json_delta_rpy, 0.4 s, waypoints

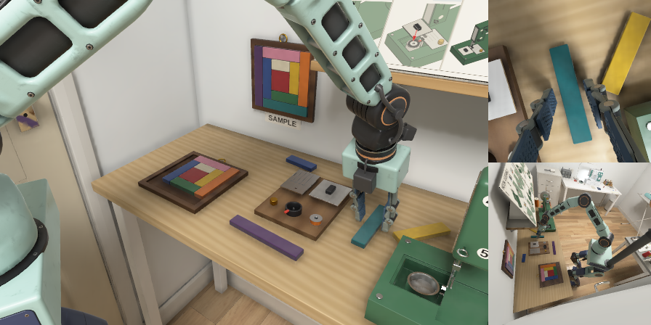R 655 -32 792, 28 12 -95, 43 -90 1, 42. Base. Camera 202 -432 1248, 35 79 -51, 91 -42 -3

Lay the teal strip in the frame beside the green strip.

{"arm": {"position": {"x": 0.1, "y": -0.2, "z": 0.3}, "rotation": {"roll": 0.0, "pitch": -0.1, "yaw": 0.0}, "grip": 0.16}, "base": {"forward": 0.1, "left": -0.1, "turn_left": 0.0}}
